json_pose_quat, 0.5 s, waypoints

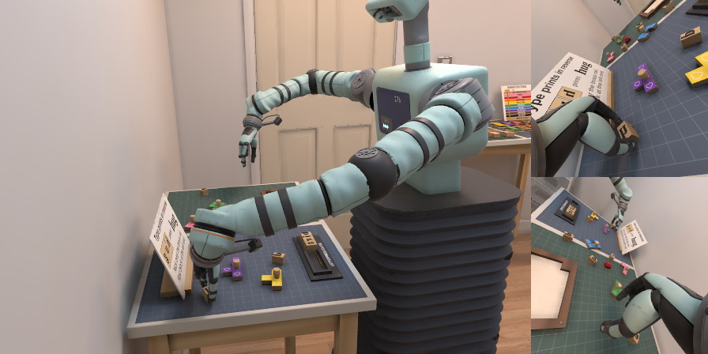R 465 -295 123, 1 0 -100, 64 77 1, 26, tips 13 13 105, 13 66 106, 5 36 62. L 632 280 21, 0 1 -100, -35 94 1, 13, tips 13 -21 105, 13 -58 105, 5 -36 62. Base. Camera 626 1018 497, -15 -94 -31, -98 17 -4
{"right": {"position": [0.465, -0.295, 0.123], "rotation": [0.002, 0.341, 0.940, 0.003], "gripper": 0.026, "thumb": [0.013, 0.013, 0.105], "index": [0.013, 0.066, 0.106], "middle": [0.005, 0.036, 0.062]}, "left": {"position": [0.632, 0.280, 0.021], "rotation": [0.002, 0.178, -0.984, -0.003], "gripper": 0.013, "thumb": [0.013, -0.021, 0.105], "index": [0.013, -0.058, 0.105], "middle": [0.005, -0.036, 0.062]}, "base": [0.000, 0.000, 0.000]}

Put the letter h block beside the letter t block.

{"right": {"gripper": 0.027, "thumb": [0.012, 0.013, 0.105], "index": [0.013, 0.067, 0.106], "middle": [0.005, 0.037, 0.062]}, "left": {"position": [0.617, 0.273, 0.057], "rotation": [0.002, 0.117, -0.993, -0.004], "gripper": 0.000, "thumb": [0.014, -0.036, 0.100], "index": [0.015, -0.043, 0.101], "middle": [0.005, -0.036, 0.057]}}
